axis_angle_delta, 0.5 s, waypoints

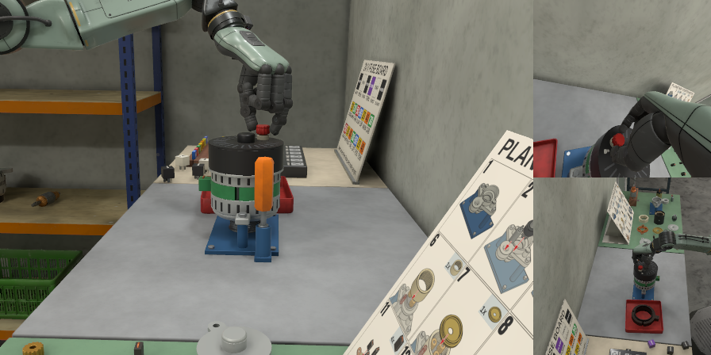R 641 -169 199, 0 0 -100, 39 -92 -1, 15, tips 19 32 148, 20 81 150, 8 52 89, -13 48 79. Base. Camera 238 -950 323, 45 86 -25, 89 -46 2

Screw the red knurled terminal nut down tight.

position: -0.1 0.0 0.1; rotation: 0.00 -0.01 1.00 38.7; gripper: 0.8; thumb: 0.0 0.5 0.1; index: 0.0 -0.6 0.0; middle: 0.0 0.0 0.0; ring: 0.0 0.0 0.0
base: 0.0 0.0 0.0
